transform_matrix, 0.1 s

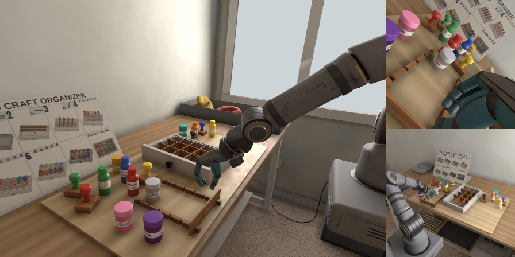R 467 250 86, 0 0 -100, 100 -1 0, 16, tips 12 24 105, 18 53 105, 3 53 105. Base. Camera 240 722 421, 48 -82 -32, -85 -52 4
matrix: 0.014 1.000 0.003 0.467 1.000 -0.014 -0.002 0.250 -0.002 0.003 -1.000 0.086; gripper: 0.016; thumb: 0.012 0.024 0.105; index: 0.018 0.053 0.105; middle: 0.003 0.053 0.105
base: 0.000 0.000 0.000

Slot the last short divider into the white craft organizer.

matrix: -0.003 1.000 -0.004 0.451 1.000 0.003 0.001 0.272 0.001 -0.004 -1.000 0.085; thumb: 0.012 0.024 0.104; middle: 0.003 0.053 0.104
